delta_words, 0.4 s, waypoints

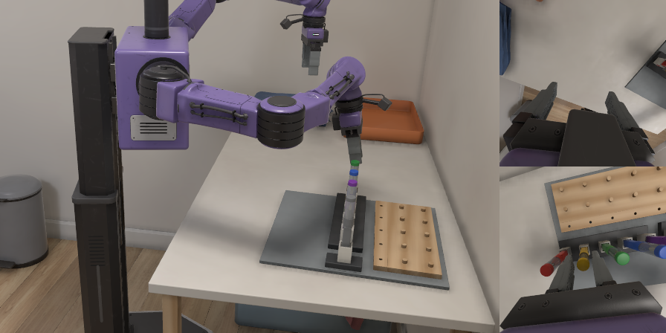R 290 539 1400, 22 98 -5, -20 0 -98, 35. L 199 405 1794, 0 100 0, 11 0 -99, 94. Base. Camera 1506, 1 38 92, 100 -4 0

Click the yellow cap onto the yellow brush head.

R left 9 up 12 away 2 L left 1 up 1 tipaway 0 B500500500
